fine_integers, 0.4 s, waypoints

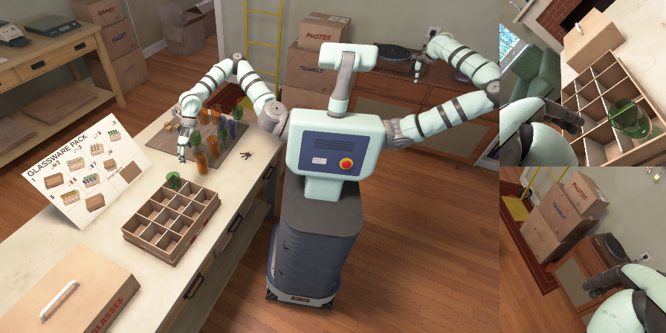R 430 -348 1154, 0 0 -100, 100 0 0, 81, tips 13 -10 103, 18 89 104, 3 90 105. L -33 568 988, 0 1 -100, 100 -3 0, 78, tips 12 6 105, 18 -85 105, 4 -85 106. Base. Camera -826 161 1768, 69 12 -71, 17 -99 -1
42952,-34756,115354,-22183,-22195,28,8060,1261,-1035,10330,1783,8898,10428,338,8962,10528,-3319,56792,98785,-22509,-21828,-30,7843,1246,628,10452,1785,-8492,10536,359,-8459,10551,0,0,0

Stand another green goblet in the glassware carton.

42965,-34795,115349,-22181,-22198,16,8060,1258,-1031,10331,1785,8896,10429,337,8960,10529,12261,52318,99706,-21099,-23264,36,7854,1253,633,10470,1781,-8482,10541,361,-8489,10548,-3,0,1
